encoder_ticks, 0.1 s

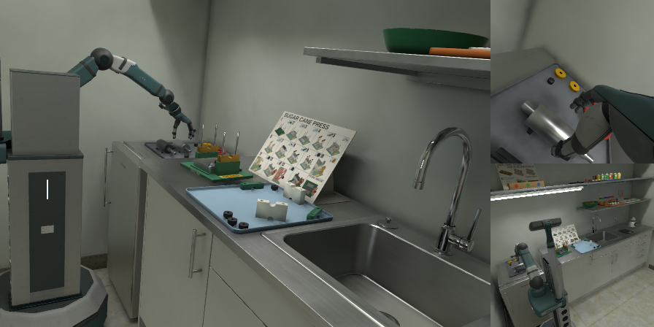R joints 87 39 82 22 3, 110 -679 935, 3 0 -100, 0 -100 0, 73, tips 15 3 125, 21 91 125, 4 91 125. Torso joints 571. Base. Camera -1847 185 1371, 81 -53 -25, -52 -85 12
3040,2494,2981,2295,2085,73,15,3,125,21,91,125,4,91,125,571,0,0,2048

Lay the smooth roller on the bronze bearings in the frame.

3040,2507,2984,2280,2086,73,15,3,124,21,91,125,4,90,125,571,0,0,2048
